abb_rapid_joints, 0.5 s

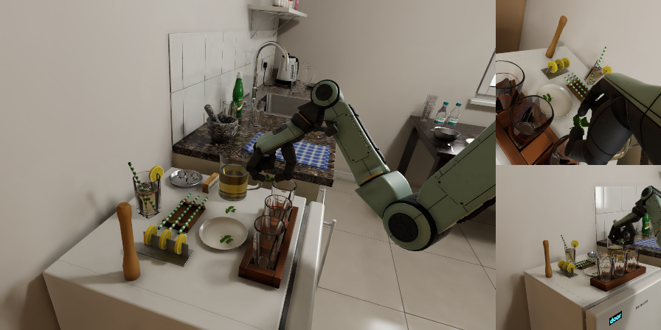R joints 41 15 112 35 -107 -43, 513 -210 143, -2 6 -100, 94 35 0, 12, tips 22 34 129, 24 76 131, 8 53 79, -13 50 70. Torso joints 714. Camera 407 459 527, 22 -87 -45, -95 -29 9
MoveAbsJ [40.9,14.8,112.3,35.4,-106.6,-43.3], vmax, fine, tool0;
g_MoveTo 11.7;
Set_thumb [22.5,33.7,129.2];
Set_index [23.9,76.2,130.7];
Set_middle [8.0,52.8,78.7];
Set_ring [-13.3,50.2,70.4];
Set_torso [714.1];

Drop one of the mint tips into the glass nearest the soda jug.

MoveAbsJ [46.2,10.0,117.0,33.1,-104.2,-46.4], vmax, fine, tool0;
g_MoveTo 8.0;
Set_thumb [22.5,35.7,128.2];
Set_index [23.8,73.2,129.7];
Set_middle [8.0,52.8,80.4];
Set_ring [-13.3,50.1,72.2];
